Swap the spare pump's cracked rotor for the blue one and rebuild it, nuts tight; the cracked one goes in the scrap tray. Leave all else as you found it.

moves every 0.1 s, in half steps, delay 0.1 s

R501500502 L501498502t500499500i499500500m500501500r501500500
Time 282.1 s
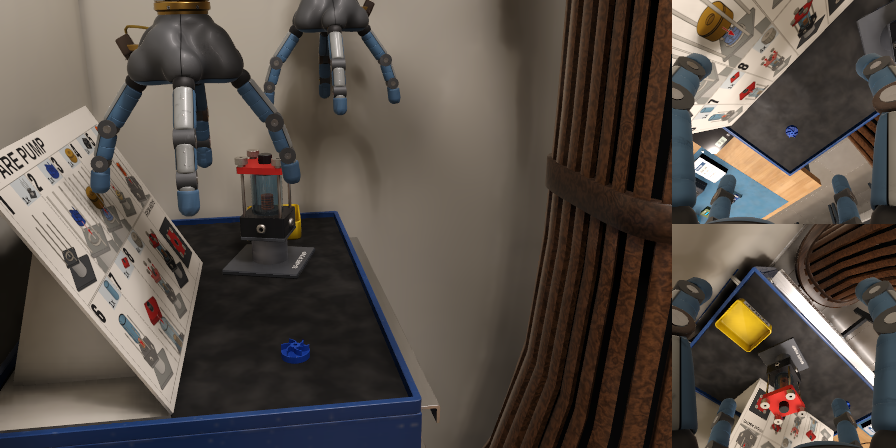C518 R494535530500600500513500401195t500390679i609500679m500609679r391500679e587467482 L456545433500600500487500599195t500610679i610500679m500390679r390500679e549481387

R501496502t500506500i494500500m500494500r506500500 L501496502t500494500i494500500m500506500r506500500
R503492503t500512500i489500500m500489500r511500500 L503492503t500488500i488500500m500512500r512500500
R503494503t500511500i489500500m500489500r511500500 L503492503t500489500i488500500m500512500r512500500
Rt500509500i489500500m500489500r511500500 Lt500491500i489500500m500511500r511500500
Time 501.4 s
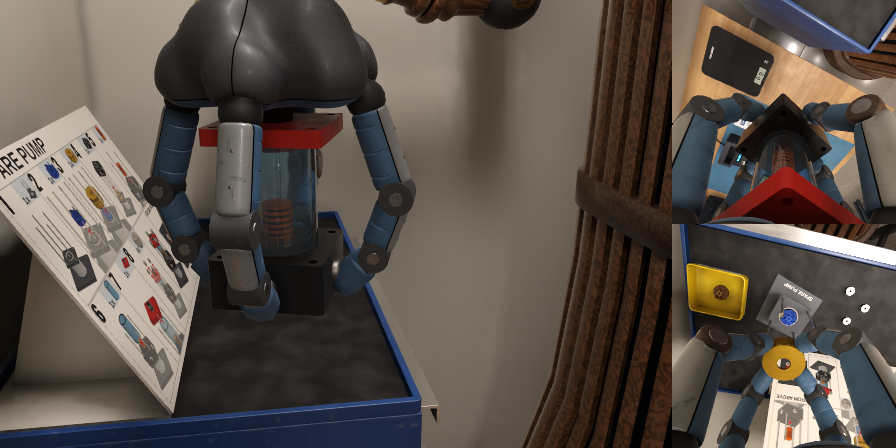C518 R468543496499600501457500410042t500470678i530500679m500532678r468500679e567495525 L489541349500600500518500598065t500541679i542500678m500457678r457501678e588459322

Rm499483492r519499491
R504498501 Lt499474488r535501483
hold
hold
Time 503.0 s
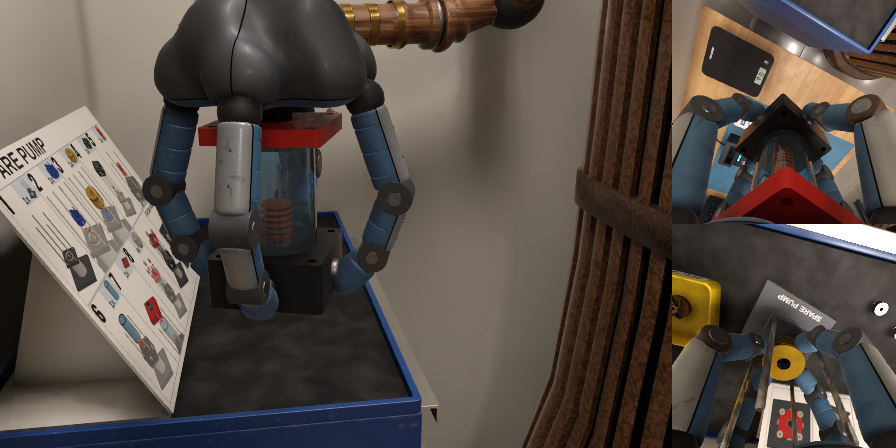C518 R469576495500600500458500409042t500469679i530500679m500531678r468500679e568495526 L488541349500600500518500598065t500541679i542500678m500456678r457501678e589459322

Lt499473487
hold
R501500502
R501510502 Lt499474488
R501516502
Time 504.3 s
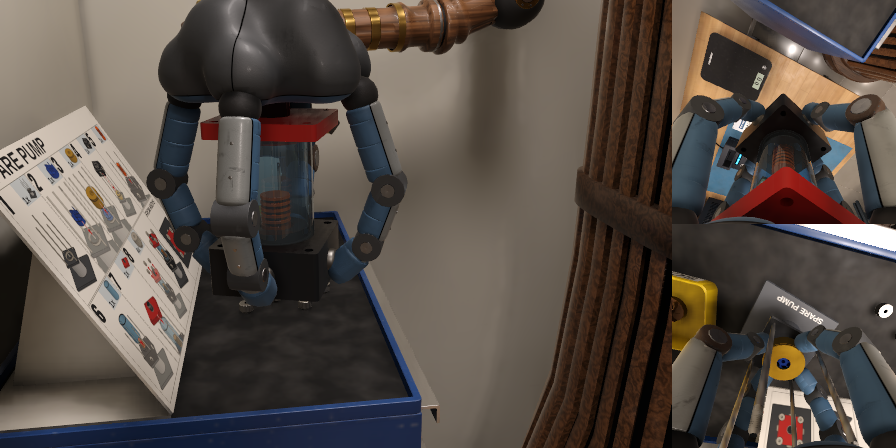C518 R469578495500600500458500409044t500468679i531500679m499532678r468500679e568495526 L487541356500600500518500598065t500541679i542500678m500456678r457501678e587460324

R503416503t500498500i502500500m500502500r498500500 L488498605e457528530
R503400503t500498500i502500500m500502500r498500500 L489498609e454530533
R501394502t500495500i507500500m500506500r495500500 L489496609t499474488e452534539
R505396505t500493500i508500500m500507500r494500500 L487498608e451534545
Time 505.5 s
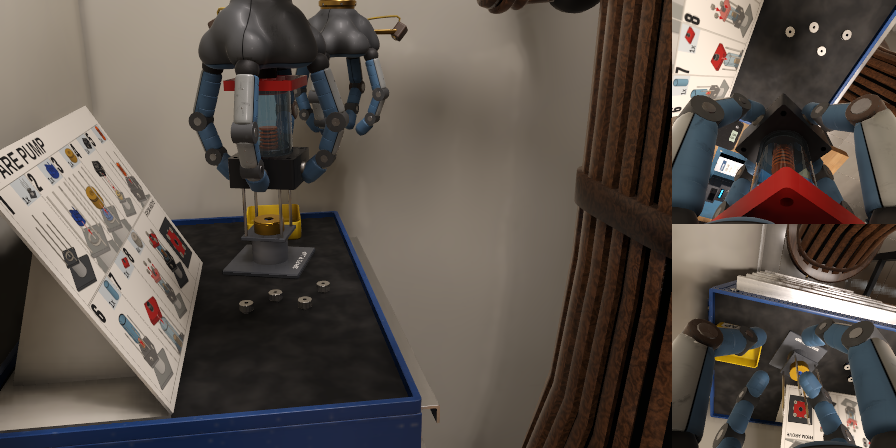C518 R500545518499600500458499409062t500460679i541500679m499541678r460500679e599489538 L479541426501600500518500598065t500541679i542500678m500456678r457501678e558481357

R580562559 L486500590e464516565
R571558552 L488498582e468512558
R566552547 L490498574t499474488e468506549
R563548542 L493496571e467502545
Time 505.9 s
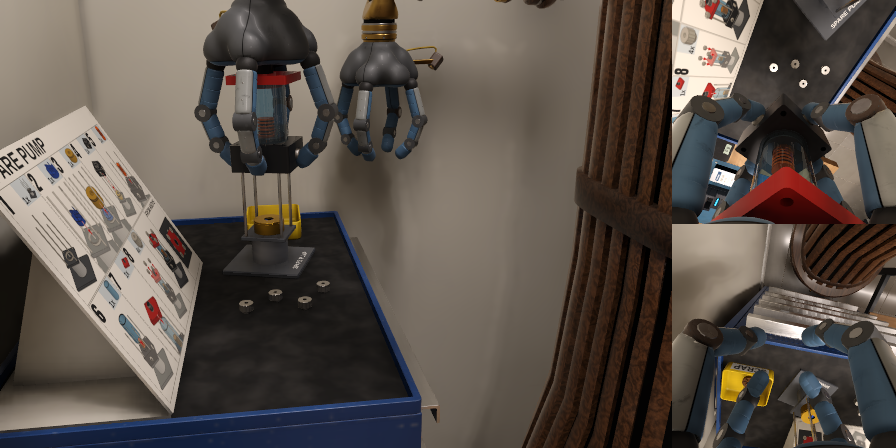C518 R517558531500600500458500409062t500460679i541500679m499541678r460500679e618480544 L476541446501600500518500598065t500541679i542500678m500456678r457501678e550485372

R559546541 L492496568e466500541
R554542537 L493496566t499473487e463496538
R542532528 L493496566e460492535
R530524520 L491498566e458488534
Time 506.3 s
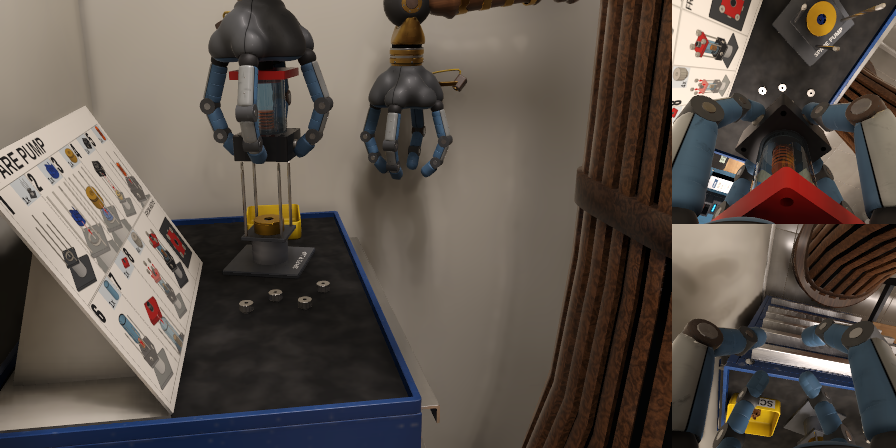C518 R529568539500600500458500409062t500459679i541500679m499541678r460500679e628473547 L474541461501600499518500598065t500541679i542500678m500456678r457501678e542485382

R521516514 L491498566t499474488e455486536
R518510509 L490496568e455484538
R511504505 L489496572e454482541
L490496574t499473487e451480543
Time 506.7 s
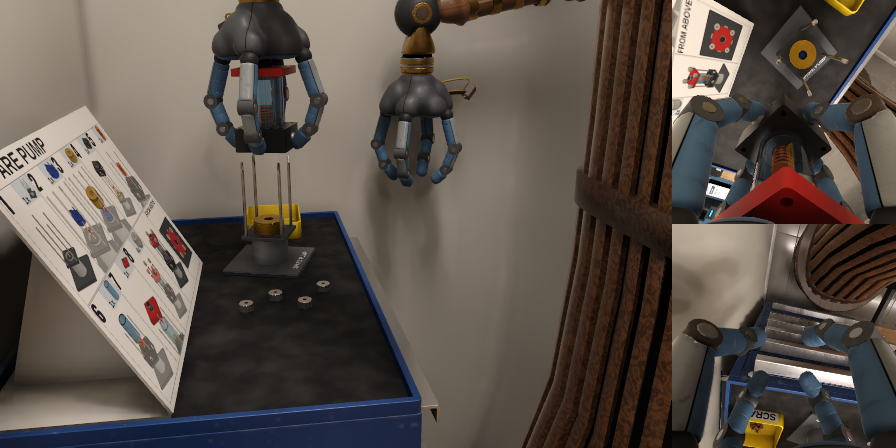C518 R533572543500600500458500409062t500459679i541500679m499541678r460500679e632470547 L472542477501600499518501598065t500541679i542500678m500456678r457501678e532482390

L492496577e452478547
L489496572e456476548
L492506554t499474488e471482538
R503500497 L496514532e486492523
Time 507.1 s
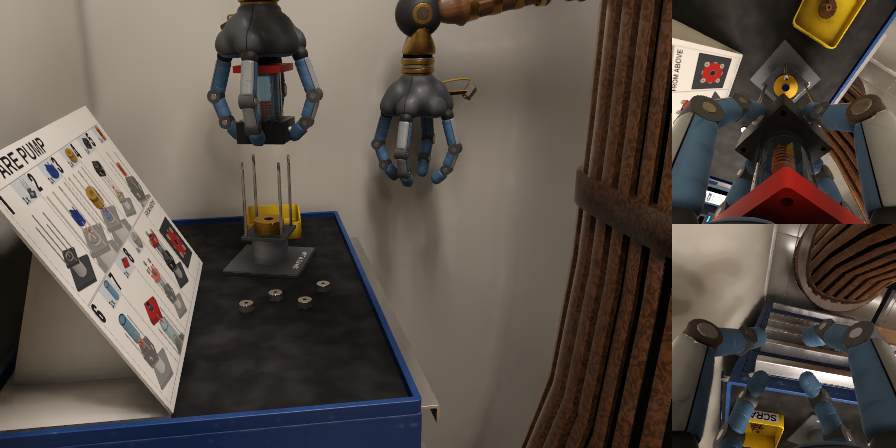C518 R533572543500600500458500409062t500460679i541500679m499541678r460500679e632470547 L470542493501600499518501598065t500541679i542500678m500456678r457501678e521477402

L499520512e497498510
L500520500t499473487r535502483e501502502
L502514494e502502499
L501504496
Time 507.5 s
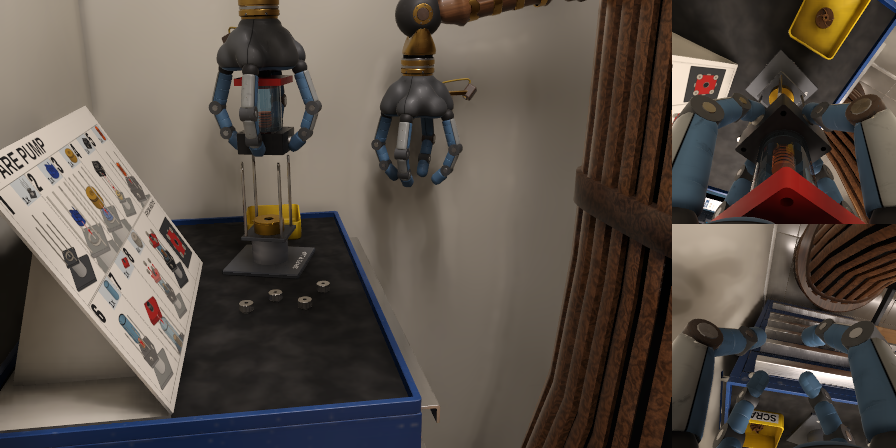C518 R533572543500600500458500409062t500460679i541500679m499541678r460500679e632470547 L469548496501600500518500598065t500541679i542500678m500456678r457501678e520476405

Lt499474488
hold
hold
L502496499500498500500
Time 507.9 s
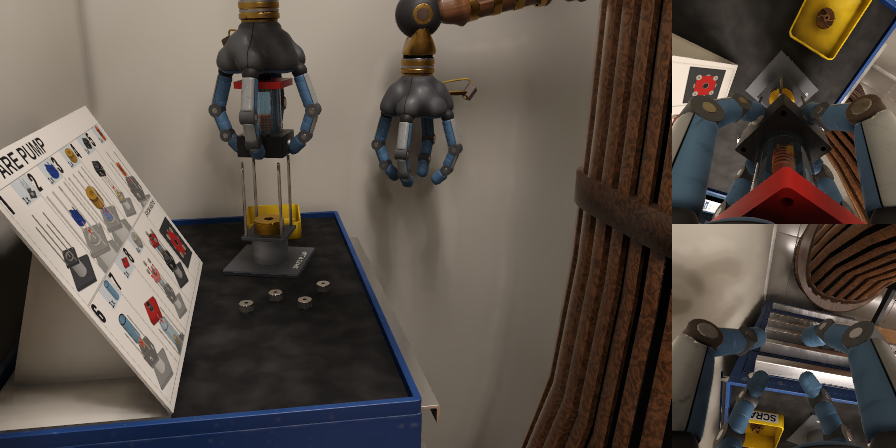C518 R533572543500600500458500409062t500460679i541500679m499541678r460500679e632470547 L469548496500600500518500598065t500541679i542500678m500457678r457501678e520476405

hold
Lt499473487
hold
Lt499474488
R503498497 L503496497
R503498495 L502496494
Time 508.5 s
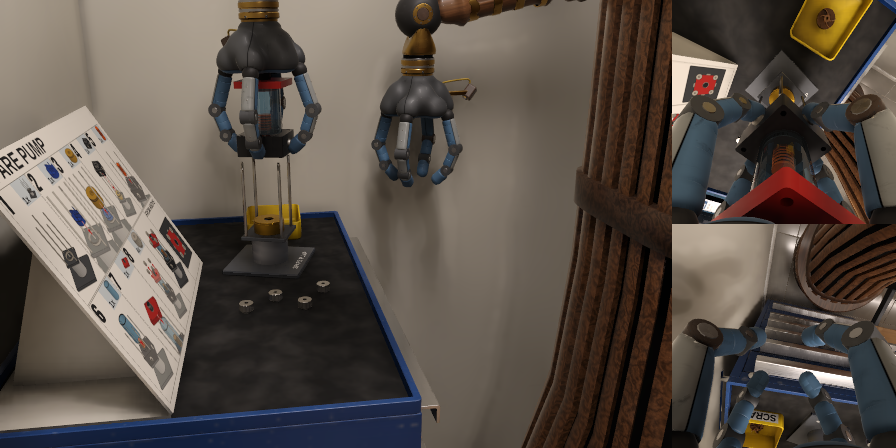C518 R533572543500600500458500409062t500459679i541500679m499541678r460500679e632470547 L469548496500600500517500598065t500541679i542500678m500457678r457501678e520476405

Lt499473487
hold
Lt499474488
hold
L502500499
L501506498t499473487
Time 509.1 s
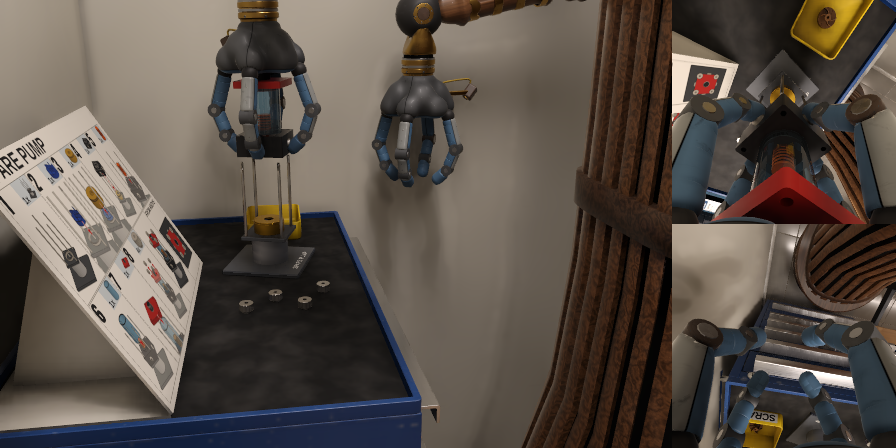C518 R533572542500600500458500409062t500460679i541500679m499541678r460500679e632470547 L469548496501600500517500598065t500541679i542500678m500457678r457501678e520476405

L499512496
L501512496t499474488
L503508497
hold
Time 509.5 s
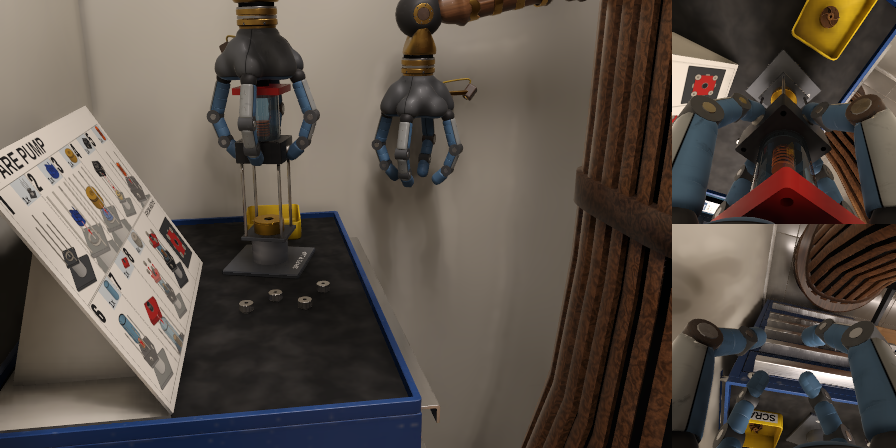C518 R533572542500600500458500409062t500460679i541500679m499541678r460500679e632470547 L469551495501600500517500598065t500541679i542500678m500457678r457501678e520476405

Lt499473487
hold
Lt499474488
L502506499
L502524499
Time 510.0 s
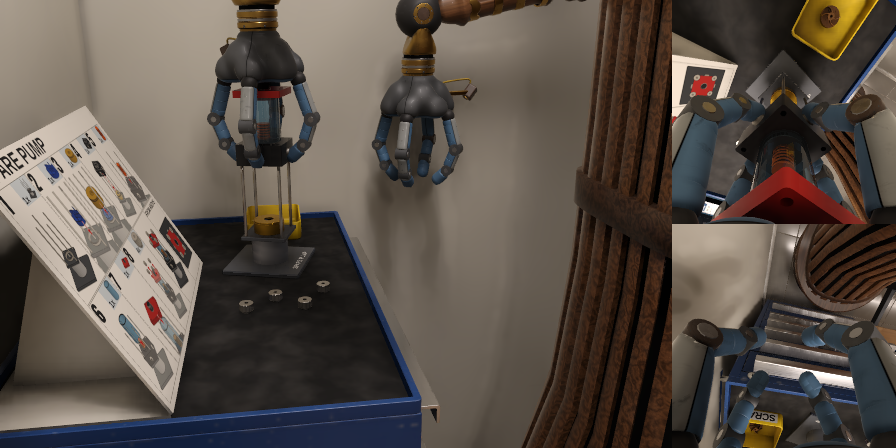C518 R533572542500600500458500409062t500460679i541500679m499541678r460500679e632470547 L469551495500600500517500598065t500541679i542500678m500457678r457501678e521477405

L502542499t499473487
L502560499502500499500e504502507
L504568499t499474488e504502509
L503566497502500501500e505502512
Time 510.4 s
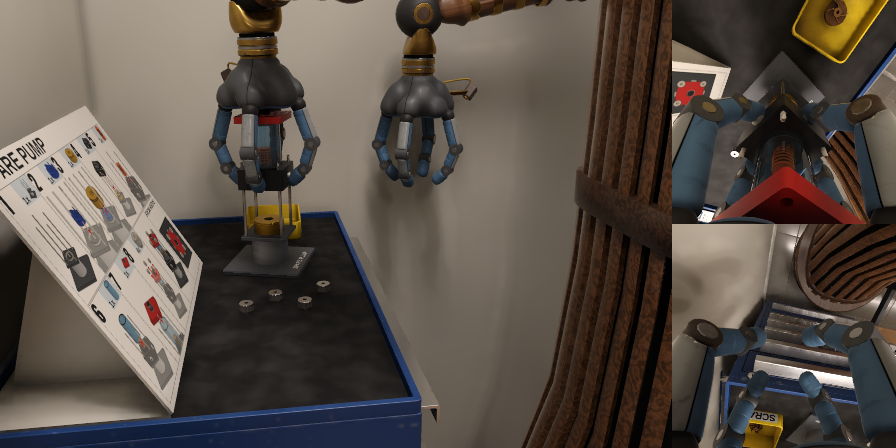C518 R533572542500600500458500409062t500460679i541500679m499541678r460500679e632470547 L469563496502600500517499598065t500541679i542500678m500456678r457501678e521477407

L503556497e505502512
L502538499e504502509
L502524499e502500507
L504518499e500500506
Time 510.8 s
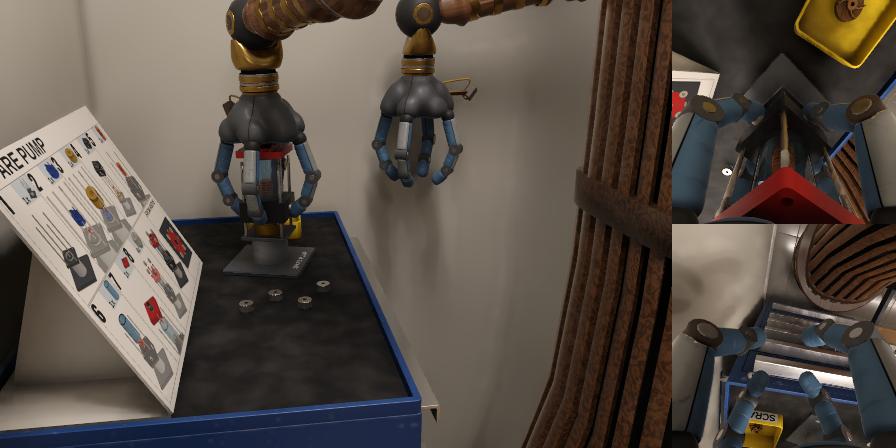C518 R533572542500600500458500409062t500460679i541500679m499541678r460500679e632470547 L469574496502600501517499598065t500541679i542500678m500457678r457501678e522477410

L505512497t499473487e499500504
L503504497t499473487
Lt499473487
Lt499474488
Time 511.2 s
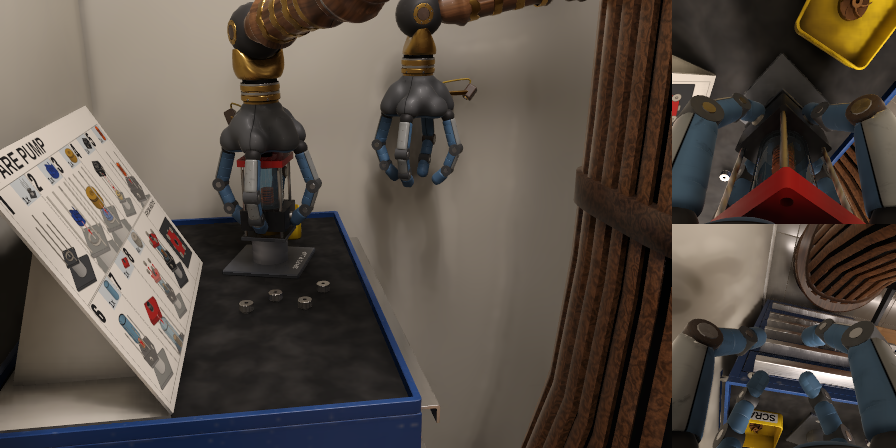C518 R533572542500600500458500409062t500460679i541500679m499541678r460500679e632470547 L469577495501600501517499598065t500541679i542500678m500456678r457501678e522477410

L502496499
L502500499
L502506499
L502510499499500502500
L502510499
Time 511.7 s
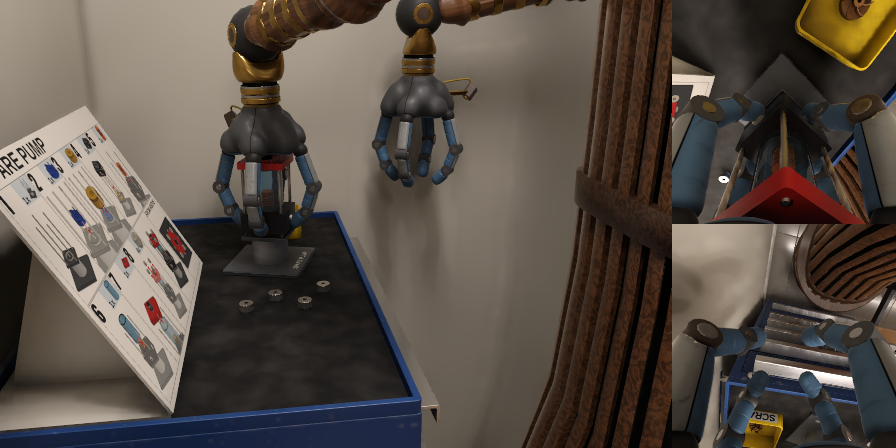C518 R533572542500600500458500409062t500460679i541500679m499541678r460500679e632470547 L469578496501600501517499598065t500541679i542500678m500457678r457501678e522477411

L502506499499500502500
L502502499
hold
hold
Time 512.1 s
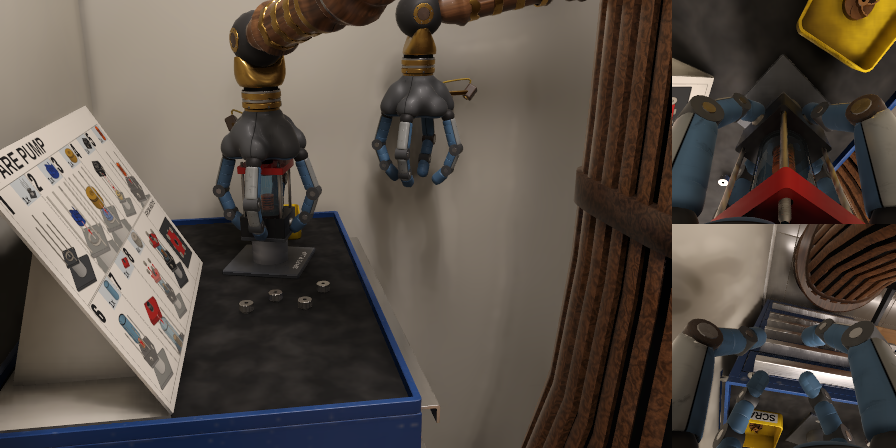C518 R533572542500600500458500409062t500460679i541500679m499541678r460500679e632470547 L469580496500600501517499598065t500541679i542500678m500457678r457501678e523478412

Lt499485494i480501492m500520493r521501492
L504496499t500499500i498500500m500502500r502500500
L504472499t500501500i501500500m500499500r499500500
L502442499t500501500i501500500m500499500r499500500
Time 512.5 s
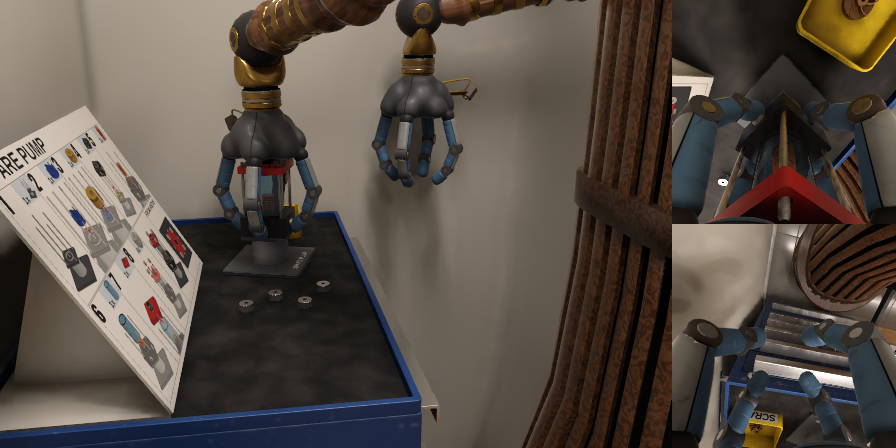C518 R533572542500600500458500409062t500460679i541500679m499541678r460500679e632470547 L469579496501600501517499598068t500543679i544500679m500455679r456501679e523478412

R503498497 L503410497t500501499i501500499m500499499r499500499e492496477
L503392497t500502499i502500499m500499499r498500499e486492475
L501388496498500499500t500509500i508500500m500492500r492500500e482490483
L504392493498504499500t500497500i498500500m500502500r502499500e481488485
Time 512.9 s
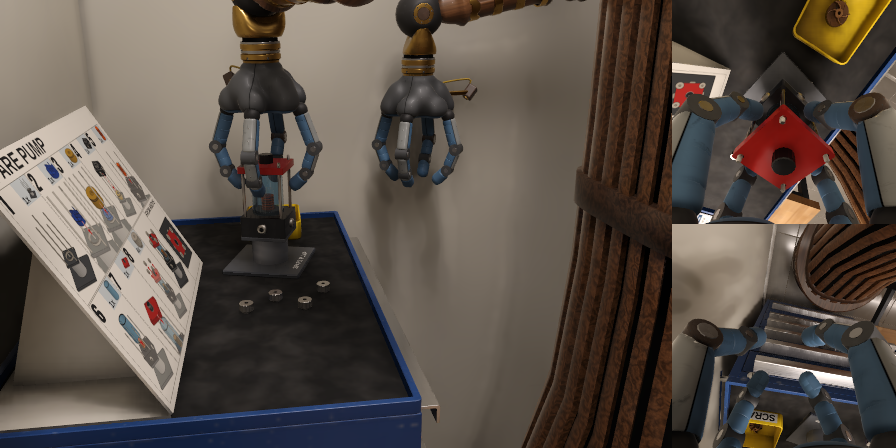C518 R533572542500600500458500409062t500460679i541500679m499541678r460500679e632470547 L469559496500600501517499598071t500545679i545500678m500454678r454501678e522478406

L512412472498520499500t500489500i490500500m500509500r510499500e492494467
L520436447498536499500t500488500i489500500m500511500r511500500e505502450
L526464434499542498500t500488500i488500500m500511500r511500500e516506442
L528484433499542498500t500488500i489500500m500511500r511500500e519506443
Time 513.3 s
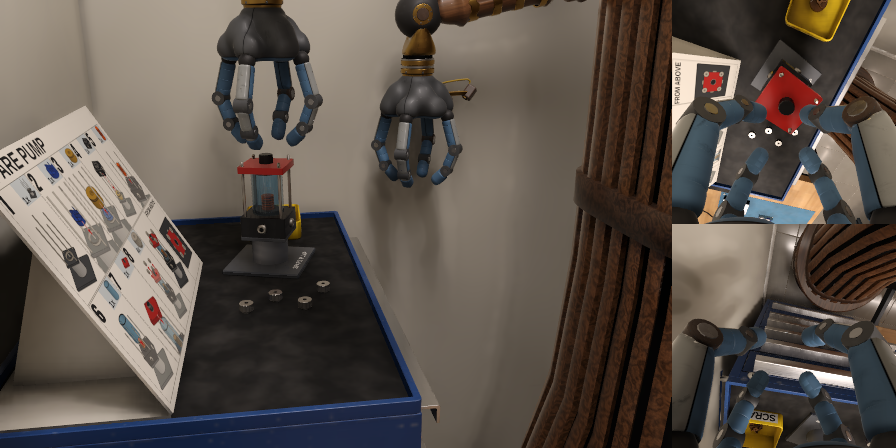C518 R533572542500600500458500409062t500460679i541500679m499541678r460500679e632470547 L471542488499600501535500594057t500537679i539500679m500460678r461500679e522477398

L528496433499542498500t500489500i488500500m500511500r511500500e519504443
L528502435498542499500t500495500i493500500m500511500r510500500e520500441
L526514434498542499500t500497500i495500500m500505500r505500500e520498441
L526526434499540498500t500499500i496500500m500505500r504500500e520496439
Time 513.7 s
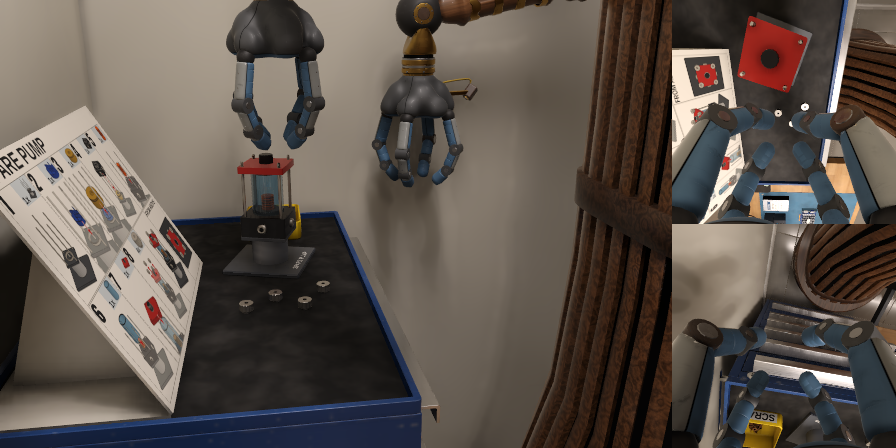C518 R533572542500600500458500409062t500460679i541500679m499541678r460500679e632470547 L477542474499600501563500578034t500526679i528500679m500472679r472500679e527479385

L526534434499538498500t500494498i492500497m500506497r507500497e519494439
L525546436499534498500t500499500i498500500m500502500r502500500e518490441
L524580442499522498500t500501500e526498457
L519614451e533506478
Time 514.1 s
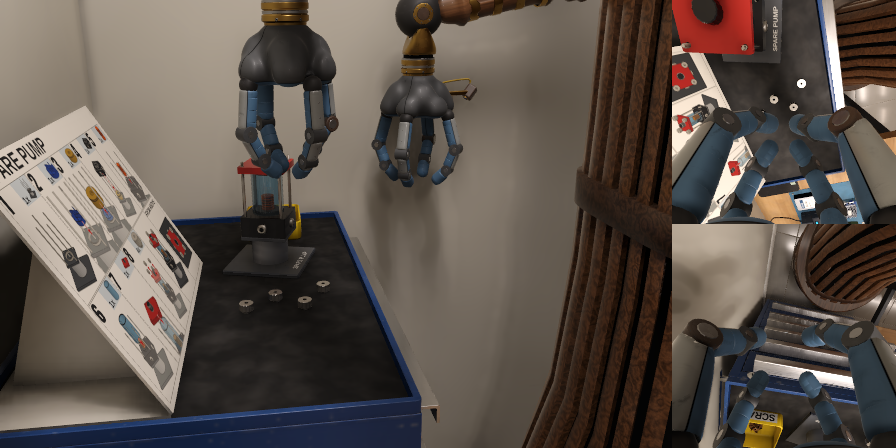C518 R533572542500600500458500409062t500460679i541500679m499541678r460500679e632470547 L482554459500600500582500558028t500523678i523500678m500475678r476500678e534478369

L516622463e529512491
L514610471500500500500e525512500
L511586480e517510505
L507564488
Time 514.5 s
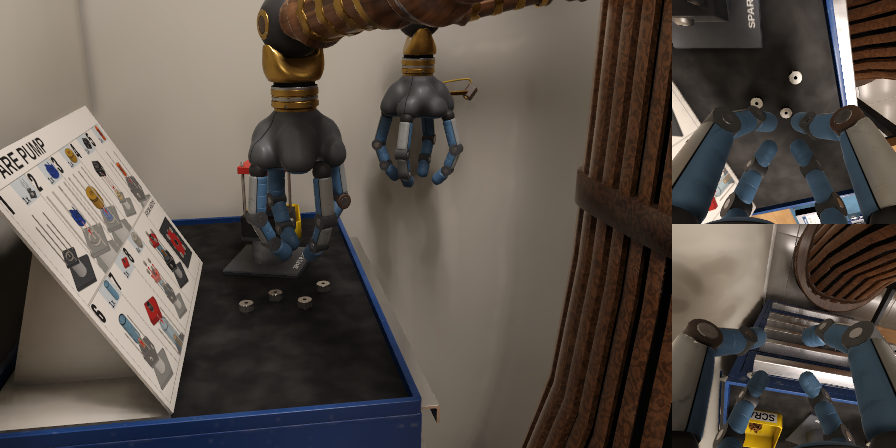C518 R533572542500600500458500409062t500460679i541500679m499541678r460500679e632470547 L485579453501600500582500557030t500525679i524500679m500475679r476500679e539480369

L503550495
L502542499
L502524499
hold
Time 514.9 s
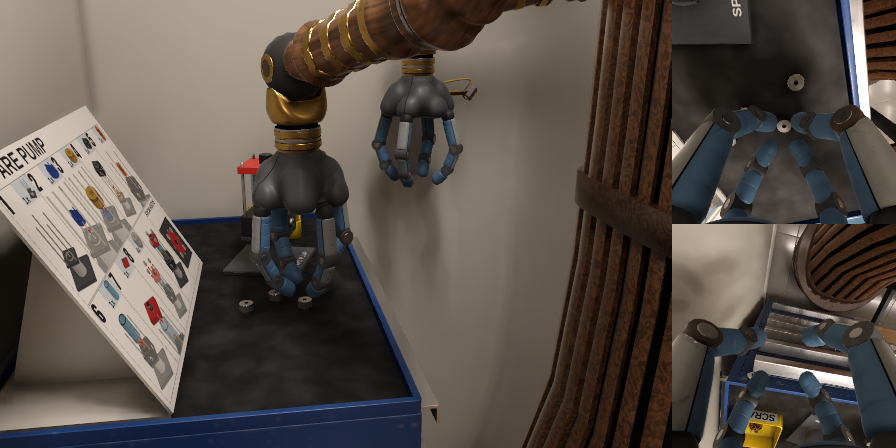C518 R533572542500600500458500409062t500460679i541500679m499541678r460500679e632470547 L485588452501600500582499557030t500525679i524500679m500475679r476500679e540481371

hold
hold
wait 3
L499500502
hold
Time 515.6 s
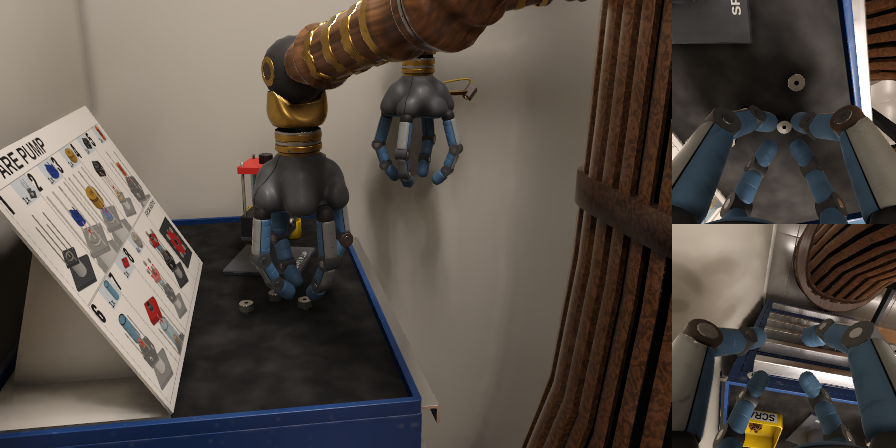C518 R533572542500600500458500409062t500460679i541500679m499541678r460500679e632470547 L485588452500600500582500557030t500525679i524500679m500475679r476500679e541482371

L502498501
hold
hold
L505510497
L505522495
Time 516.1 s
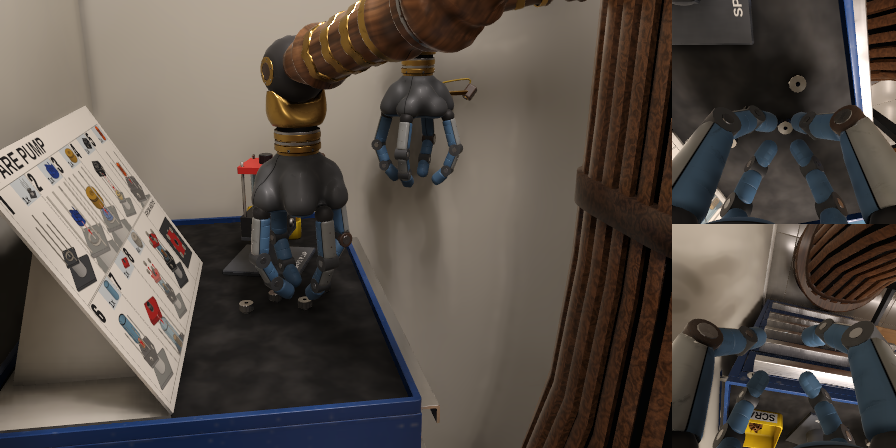C518 R533572542500600500458500409062t500460679i541500679m499541678r460500679e632470547 L485588452500600500582500557030t500525679i524500679m500475679r476500679e541482372

L505524495
L503518497t500498500i497500500m500503500r502500500
L502510499500498500500t500495500i495500500m500505500r505500500
L502502501500496500500i495500500
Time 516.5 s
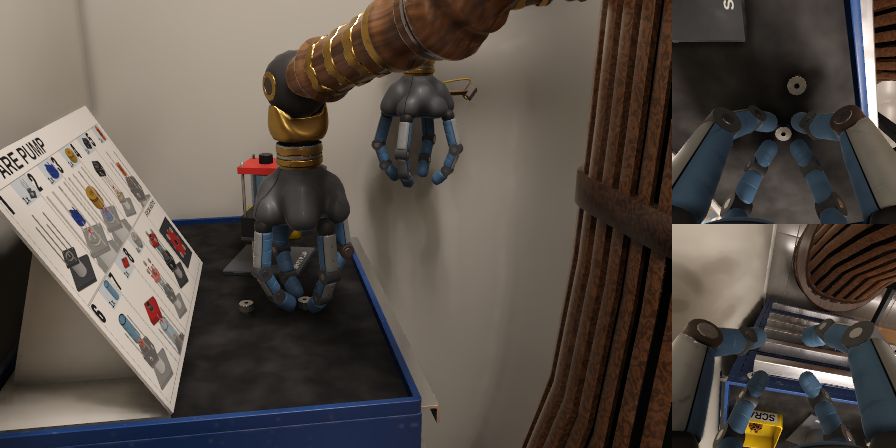C518 R533572542500600500458500409062t500460679i541500679m499541678r460500679e632470547 L485592451500600500582500557030t500525679i524500679m500475679r476500679e541482373

L502498501499496502500t500495500i495500500m500505500r505500500
Lt500495500i495500500m500505500r505500500
L502500499t500495500i494500500m500505500r505500500
Lt500495500i494500500m500506500r505500500
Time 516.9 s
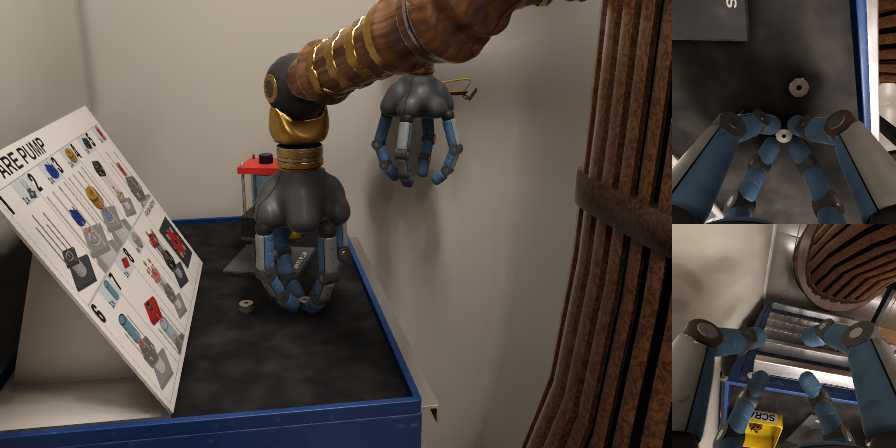C518 R533572542500600500458500409062t500460679i541500679m499541678r460500679e632470547 L485593452500600500581500559018t500519679i518500679m500481679r481500679e542483374

Lt500498499i496500498m500503498r503500498
Lt500495497i491500495m500509495r509500495
L502486499t500491494i486500490m500514491r514500491e494494490
L502456499t500490494i484500490m500515491r516500491e493490480
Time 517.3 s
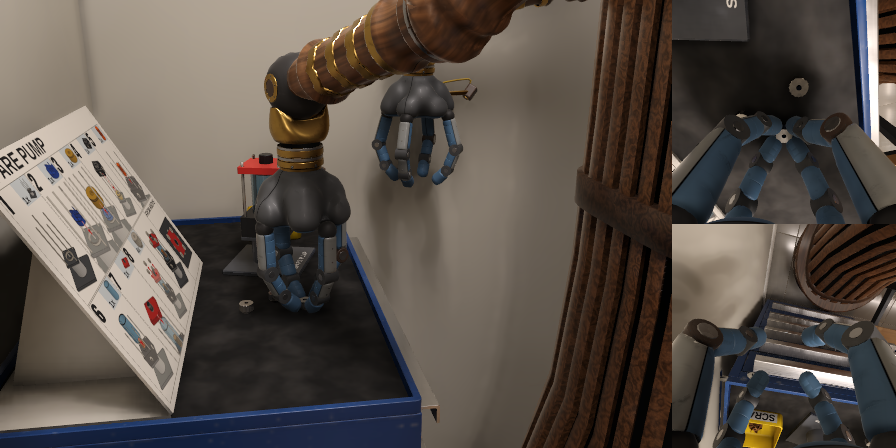C518 R533572542500600500458500409062t500460679i541500679m499541678r460500679e632470547 L485593452500600500581500559015t500517679i517500680m500483679r483500679e542483374

L497422503e492488475
L493394512i485500492e485486477
L488376522e475484487
L482364530501500498500e467484499
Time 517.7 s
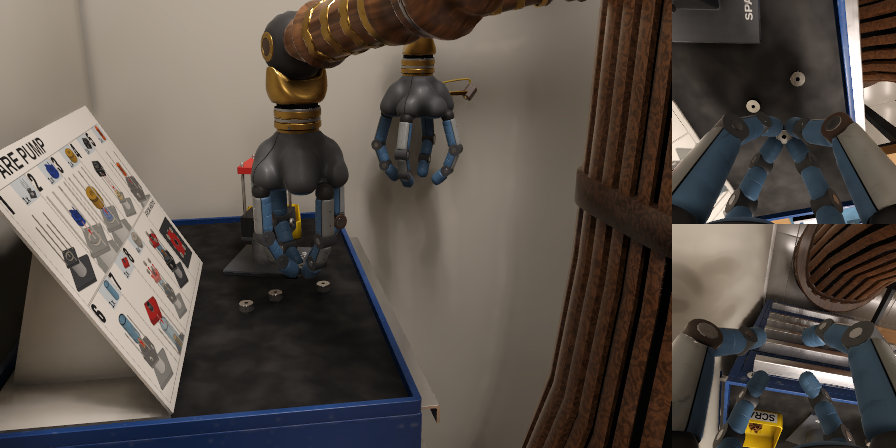C518 R533572542500600500458500409062t500460679i541500679m499541678r460500679e632470547 L484577453499600500581501559013t500516679i516500679m499484678r483500679e540480369

L475364541501490498500e462490519
L467372553500474500500e459496545
L466404559500460500500e464502563
L468450556500452500500
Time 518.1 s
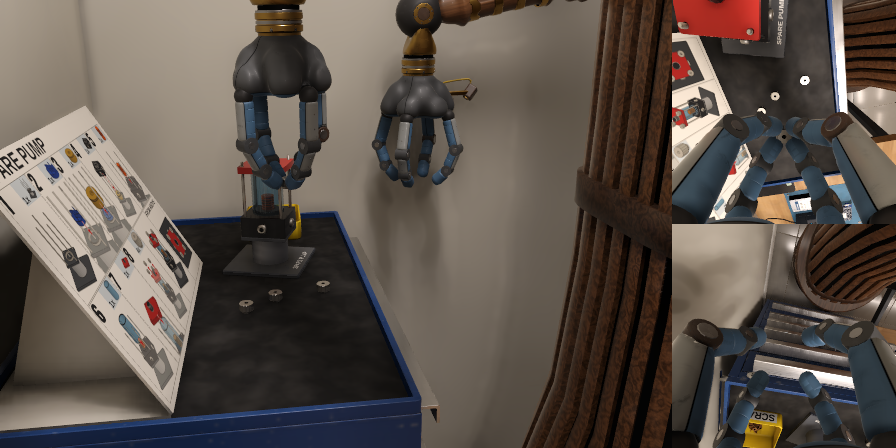C518 R533572542500600500458500409062t500460679i541500679m499541678r460500679e632470547 L478549461500600500575500566013t500516679i516500679m500484678r483500679e533478372

L472482550500446500500
L473490547500444500500
L471492546499444502500e479498556
L471496546499444502500e476494551
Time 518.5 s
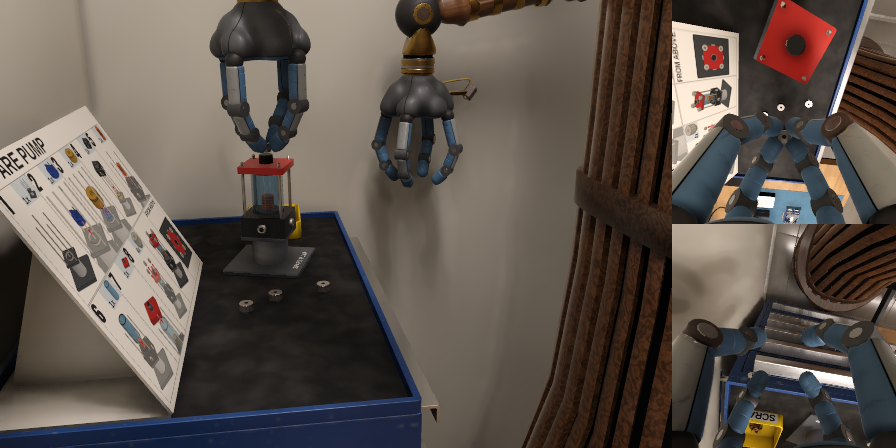C518 R533572542500600500458500409062t500460679i541500679m499541678r460500679e632470547 L471541473501600500544500590013t500516679i516500679m500484678r483500679e529480387

L471500546499444502500e478494550
L473500547501442502500e479494548
L474502543501442502500i485501492m501513493e482492545
L478508536501444502500e489494542
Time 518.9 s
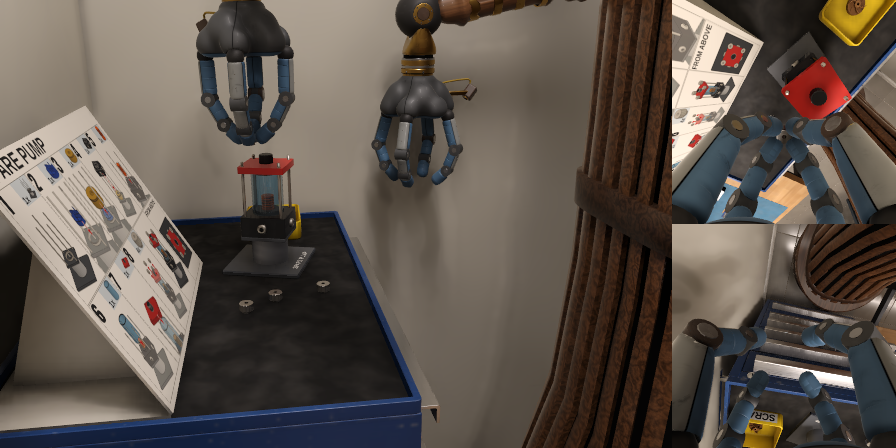C518 R533572542500600500458500409062t500460679i541500679m499541678r460500679e632470547 L465541483501600499502501600013t500516679i516500679m500484678r483500679e523478398

L485510525501456502500e496498530
L495506511501476502500
L501502502
L502500499502498501500
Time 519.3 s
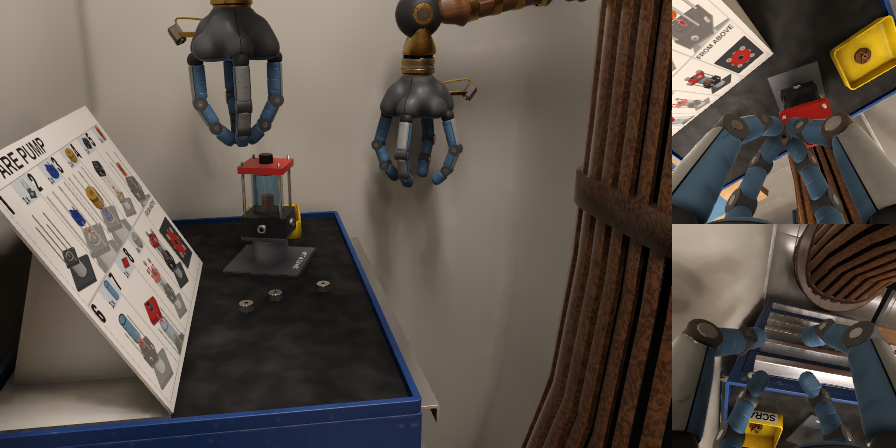C518 R533572542500600500458500409062t500460679i541500679m499541678r460500679e632470547 L461543489500600499471501596013t500516679i516500679m500484678r484500679e521477405

hold
hold
L502498499
L502508499
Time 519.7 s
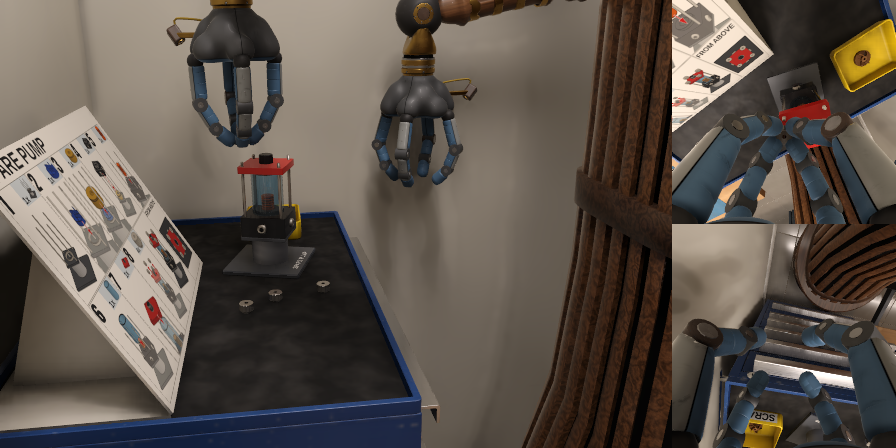C518 R533572542500600500458500409062t500460679i541500679m499541678r460500679e632470547 L460543489500600500470500595013t500516679i516500679m500484678r484500679e522477405

L502524501
L502532501
L502530499
L503520497499524502500
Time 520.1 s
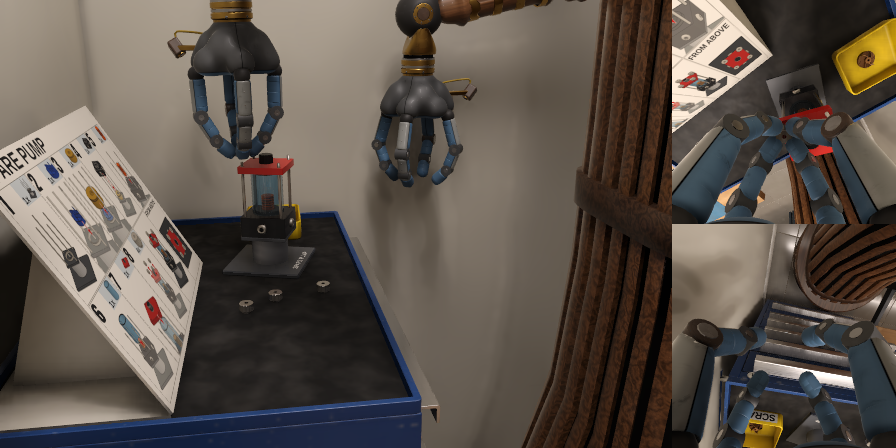C518 R533572542500600500458500409062t500460679i541500679m499541678r460500679e632470547 L460549490500600500470500595013t500516679i516500679m500484678r484500679e522478406

L503508497499566502500e477486486
L502502499500574500500e470480482
L502502499500542500500
L502502499
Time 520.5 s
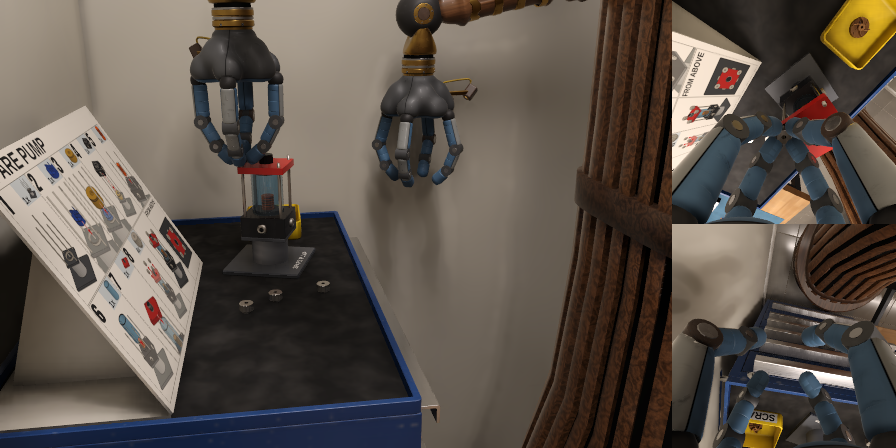C518 R533572542500600500458500409062t500460679i541500679m499541678r460500679e632470547 L460550490500600500509500600013t500516678i516500679m500483679r484500679e519475403

hold
hold
L502502499501546498500
L502502499500590500500e469476483
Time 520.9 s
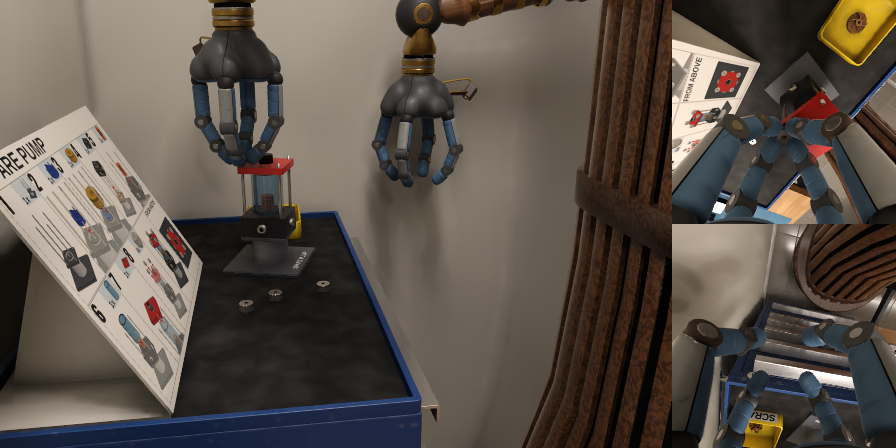C518 R533572542500600500458500409062t500460679i541500679m499541678r460500679e632470547 L460550490500600500515500599013t500516678i516500679m500483679r484500679e518475403

L502502499502606501500
L502502499501608498500e460468479
L502502499501608498500
L502502499500608500500e459462485
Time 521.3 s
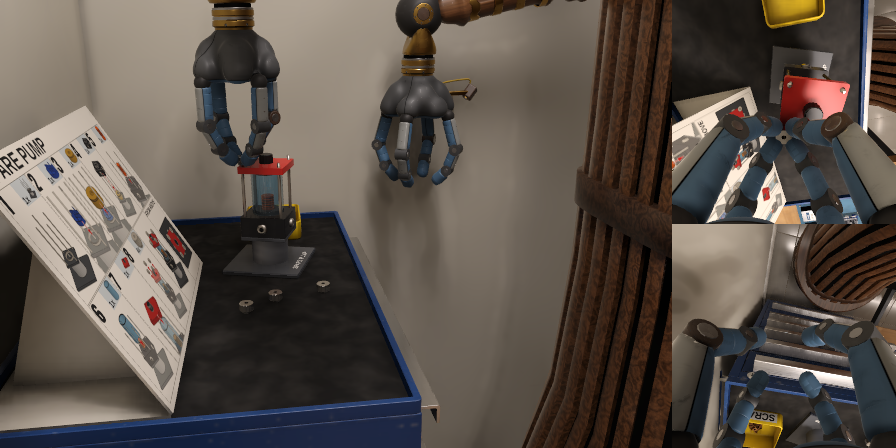C518 R533572542500600500458500409062t500460679i541500679m499541678r460500679e632470547 L460550490500600500587500549013t500516678i516500679m500483679r484500679e509468398

L502502499500608500500
L502502499501608498500e459458489
L502502499501606498500
L502502499500606500500e460458495
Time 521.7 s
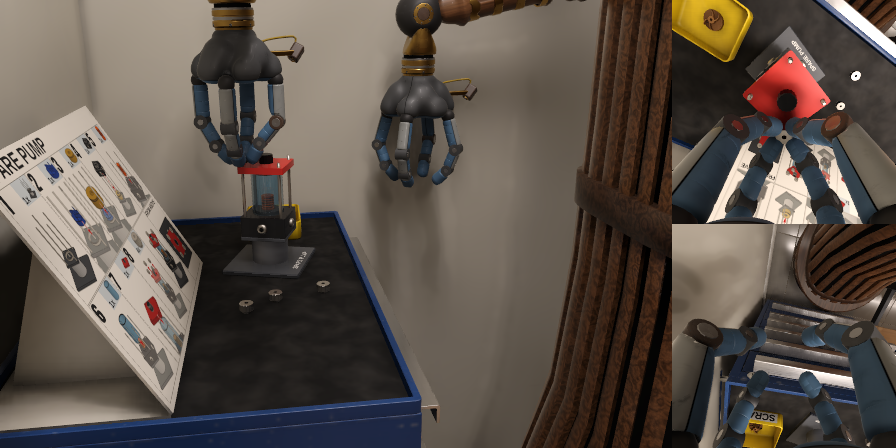C518 R533572542500600500458500409062t500460679i541500679m499541678r460500679e632470547 L460550489500600500598500480013t500516678i516500679m500483679r484500679e502461396

L502502499500608500500
L502502499501606498500
L502502499501604498500e468458504
L502502499500604500500
